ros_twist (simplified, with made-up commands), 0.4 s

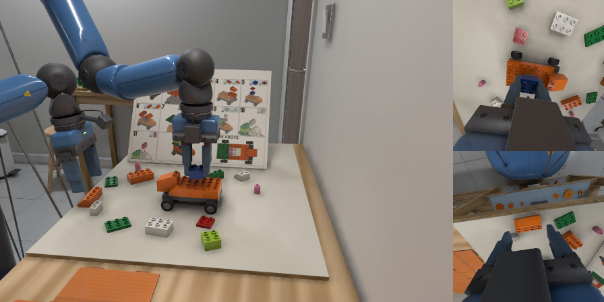R 297 -23 66, 14 2 -99, -15 99 -1, 74. L 549 20 97, -1 0 -100, -100 -8 1, 31. Base. Camera 743 -615 396, -18 92 -36, 98 20 1

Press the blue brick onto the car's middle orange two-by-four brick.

right_twist: {linear: {x: 0.005, y: 0.004, z: -0.012}, angular: {x: 0.01, y: -0.01, z: 0.00}}
right_gripper: {position: 0.074}
left_twist: {linear: {x: 0.007, y: 0.008, z: -0.012}, angular: {x: 0.00, y: 0.00, z: 0.02}}
left_gripper: {position: 0.000}
cmd_vel: {linear: {x: 0.000, y: 0.000}, angular: {z: 0.000}}
